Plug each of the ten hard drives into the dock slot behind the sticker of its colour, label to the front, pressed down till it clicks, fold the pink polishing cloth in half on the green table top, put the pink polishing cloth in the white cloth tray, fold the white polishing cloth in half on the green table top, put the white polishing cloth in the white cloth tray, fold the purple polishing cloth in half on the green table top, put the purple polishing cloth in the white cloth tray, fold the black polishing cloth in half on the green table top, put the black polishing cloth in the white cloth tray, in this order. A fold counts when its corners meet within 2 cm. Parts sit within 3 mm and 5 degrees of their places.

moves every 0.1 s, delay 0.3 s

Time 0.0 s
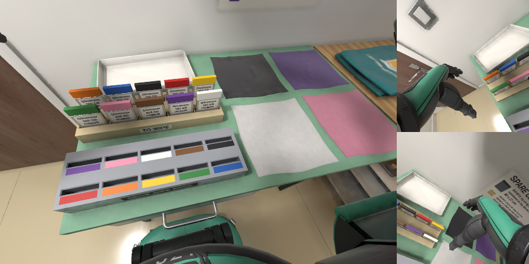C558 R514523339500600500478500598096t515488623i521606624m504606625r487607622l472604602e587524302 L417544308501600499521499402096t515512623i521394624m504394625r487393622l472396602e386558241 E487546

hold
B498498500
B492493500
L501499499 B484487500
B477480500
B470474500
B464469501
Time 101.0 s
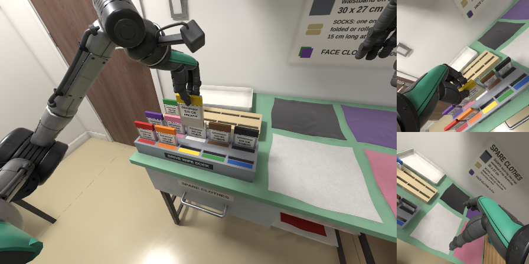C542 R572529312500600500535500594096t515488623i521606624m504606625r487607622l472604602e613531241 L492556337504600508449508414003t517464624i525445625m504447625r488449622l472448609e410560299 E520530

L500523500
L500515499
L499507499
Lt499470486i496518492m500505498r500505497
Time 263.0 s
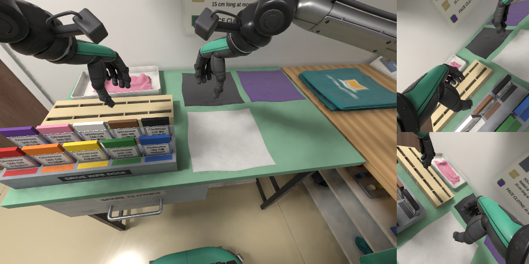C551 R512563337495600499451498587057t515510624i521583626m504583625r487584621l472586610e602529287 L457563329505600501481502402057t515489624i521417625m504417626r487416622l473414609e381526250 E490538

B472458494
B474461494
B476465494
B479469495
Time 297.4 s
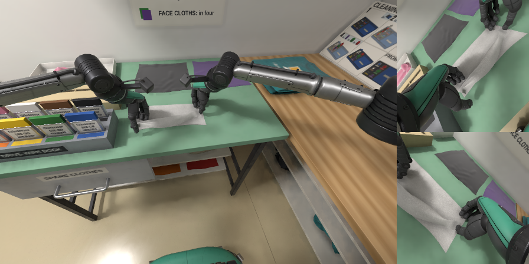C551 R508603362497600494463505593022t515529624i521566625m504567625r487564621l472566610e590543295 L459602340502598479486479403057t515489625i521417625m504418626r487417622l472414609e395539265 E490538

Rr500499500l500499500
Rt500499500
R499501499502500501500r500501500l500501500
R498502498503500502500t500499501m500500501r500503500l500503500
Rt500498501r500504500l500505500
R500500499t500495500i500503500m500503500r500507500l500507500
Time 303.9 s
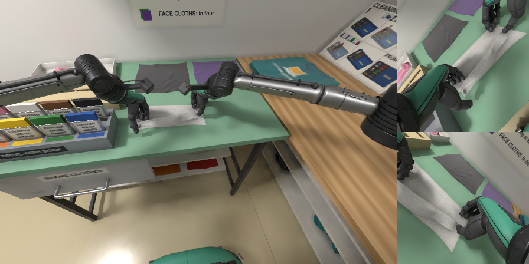C551 R507604359493600502467496594041t515520624i521576625m504576625r487577622l472579610e592545294 L459602340502598479486480403057t515490625i521417625m504417626r487417622l472414609e395539265 E490538

Rt499485499
Rt500506501i500496500m500498500r500495500l500495500
R501504498500501500500t500521499i500491499m500495499
Rt501532496i500486498m500493499
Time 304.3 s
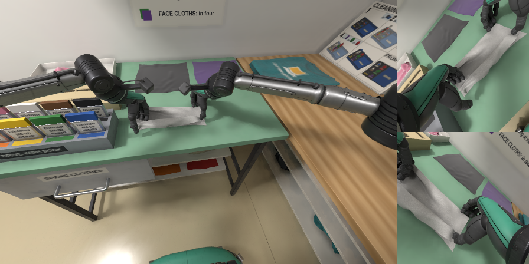C551 R507604359494600501467497594059t515505623i521579625m504581625r487580622l472582610e592545294 L459602340502598479486479403057t515490625i521417625m504417626r487417622l472414609e395539265 E490538

Rt502530495i500488498m500493499r500498500
Ri500491498m500492499r500494500l500494500
Rt500503500i500495500m500493500r500490500l500490500
Rt499495503i500498501r500490500l500490500
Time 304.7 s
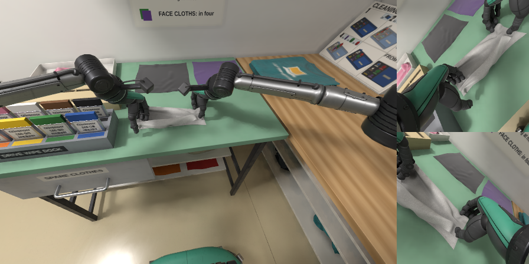C551 R507604359494600501468497595018t517535620i521565623m504573624r487574622l472577610e592546294 L459602340502598479486479403057t515490625i521417625m504417626r487417622l472414609e395539265 E490538

Rt499492504i500501502r500493500
Rt499492503i500501501m500498501r500495500l501495499
Rm500498501r500496500
Rt499493502i500499500m500497500r500497500l500496500
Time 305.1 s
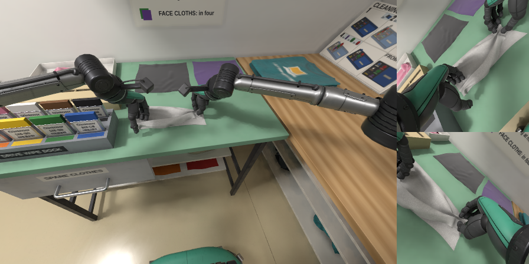C551 R507604359494600501467497595014t517536621i521562624m504567624r487564622l472566610e592546294 L459601340502598479486480403057t515490625i521417625m504417626r487417622l472414609e395539265 E490538

Rm500498500r500497500
Rl500498500
Rm500499500
R501498499500499500500t499493502l500499500
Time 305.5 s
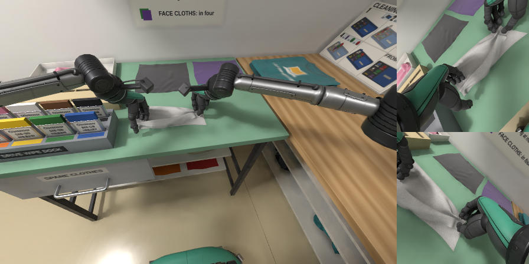C551 R507604359493600501468497595014t516534622i521562625m504564625r487559622l472561609e592546294 L459602340502598479486479403057t515490625i521417625m504417626r487417622l472414609e395539265 E490538

R501493497501499500500r500499500
R503488492502499500500t499494501i500501500m500501500r500501500l500501500
R506484484503500501500i500503501m500502501r500504500l500504500e515492492
R508485481504500501500t500495501i500508501m500506501r500508499l500509500e517492490
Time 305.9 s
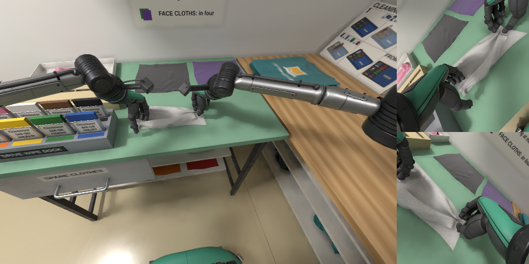C551 R507603358494600502467496594018t516529624i521562625m504564625r487558622l472560609e593545293 L459602340502598479486479403057t515490625i521417625m504417626r487417622l472414609e395539264 E490538

R508489482504500501500t500495500i500509500m500507500r500508499l500509500
R505494487502500501500t500496500i500506500r500510500l500510500
Rl500506500
hold
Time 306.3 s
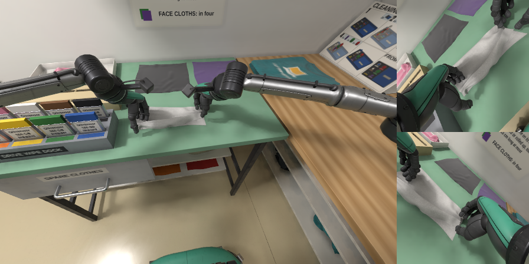C551 R509598352492599507467491594030t515524624i521569625m504569626r487565621l472568609e599543290 L459602340502598479486480403057t515490625i521417625m504417626r487417622l472414609e395539265 E490538

hold
R499500501t500501500i500499500r500499500l500499500 L500499500t500499500i500501500m500501500r500501500l500501500
R496500507497500499500t500503500i500498500l500498500 L498497502501500500500t500495500i500505500m500506500r500505500l500505500
R492501514494500498500t500508499i500496499m500498500r500494500l500494500 L496494504502500500500t500492500i500508500m500508500r500508500l500508500
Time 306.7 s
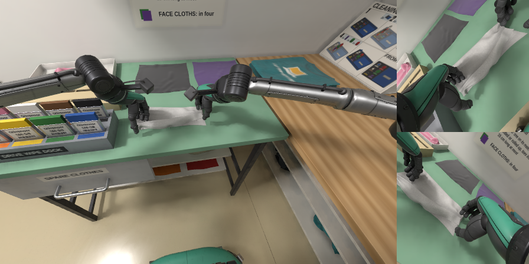C551 R510597351492599507467490594034t515522624i521572625m504572625r487572621l472574609e600543289 L459602340502598479486479403057t515490625i521417625m504417626r487417622l472414609e395539265 E490538

R493502517494500498500t500504500i500495500m500495500r500496500l500496500 L495495507503500499500t500489500i500512500m500512500r500512500l500511500
R497504514494500498500t500503500i500496500m500490500r500495500l500495500 L496496508504500499500t500489500i500512500m500507500r500512500l500512500
R500503508495500498500t500502500i500496500m500495500r500495500l500494500 L497498507504500500500t500489500i500511500m500506500r500511500l500511500
R500501503496500498500t500503500i500495500m500495500r500495500 L498498505505500500500t500495500i500506500m500506500r500505500l500505500
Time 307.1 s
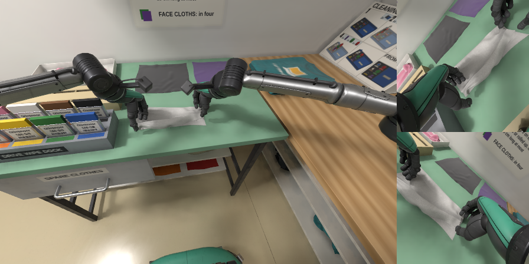C551 R508598356494600500467498594025t515528624i521567625m504568625r487567621l472569609e596543292 L458600342503598482486483403037t515480625i521428626m504428626r487427622l473425609e395539264 E490538

Lt500495500i500503500m500506500r500503500l500503500
Rt500503500i500497500 Lt500496499i500503499m500502499
Lt501490498i500505499m500502499
R500500499499500500500t501510497i500494498m500497499 L500501500501501500500t500499500i499500500
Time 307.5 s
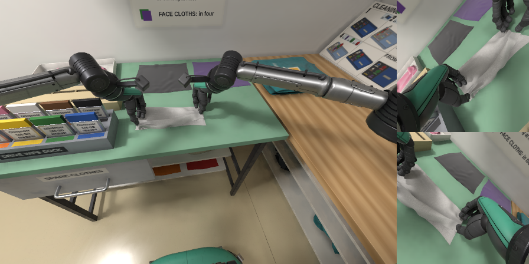C551 R508599357496600495467503594017t515530624i521562625m504562625r487562622l472564609e592543294 L457600344503599487486488402022t515472625i521436626m504435626r487435622l472433609e394539263 E490538

R500505500498500500500t500499500i501500500m500499500 L500503499504500499500i500498500
R500509501497500499500t500504499i500498499m500498499 L499506498506500499500
R500511500t499496502i500503501m500501500 L499508498508500499500t500501500i500499500e493502492
R500510500t500500501i499500500m500501500 L500508499508500499500
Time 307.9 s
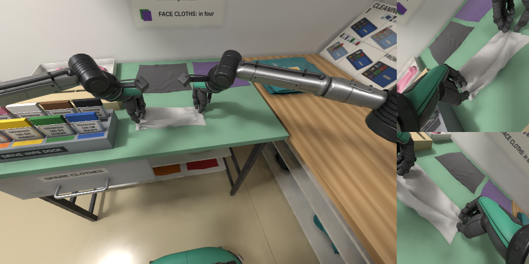C551 R508600357496600493467505594009t516535623i521559625m504560625r487561621l472563609e592543294 L457601344504599491486491401017t515469625i521437625m504437625r487436622l472434609e393540263 E490538

R500508500t500505499i500497500m500498500r500497500l500498500 L500506499505500499500
R500505500500500500500t500499501i500501501m500501501r500500501l501500500 L500505499
Rt500497501r500501500
Rl500501500
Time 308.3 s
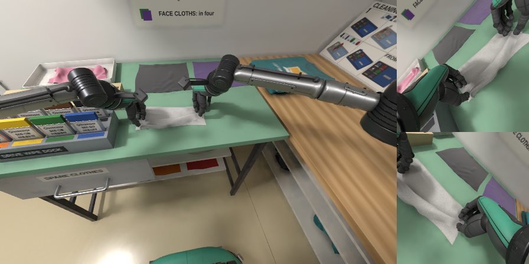C551 R508604357497600492467507594009t515535624i521559625m504560625r487561622l472563609e591544294 L457603344505600499486500401018t515469624i521437625m504437625r487436622l472434609e391541260 E490538

Rt499496501i500501500 L500501500
Lt500501500
Rm500502501 Lm500500501
Rt499497500
Rt499495500i500501500m500504500r500501500l500501500 Lt500502500i500499500m500499501r500499500l500499500
Rt499493500i500503500m500507500r500503500l500503500
R501502500500501500500i500502500m500505500r500501500l500502500 L500501501t500504500i500498500m500497500r500498500l500498500
R501502500501502500500t500491500i500506500m500508501r500505500l500505500 L500501502
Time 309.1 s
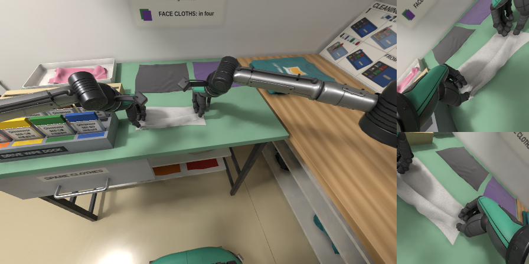C551 R508604357497600492467507594013t515532624i521561626m504560625r487562622l472564609e591544295 L457604344505600499486500401018t515470624i521437625m504437625r487436622l472434609e391541260 E490538

Rt500493500i500504500r500503500l500503500 L500501502t500504500i500498500m500495500r500498500l500498500
R501502500501500501500t500490500i500508500m499511501r500506500l500506500e502497500 L500501502i500498500m500495501
R500502500502500501500m499509501r500503500l500504500 L500501502t501505500i500497500m500494501r500498500l500497500
Rt501490500i500510500m499512501r500506500l500506500 L499501503m500494501l500498500
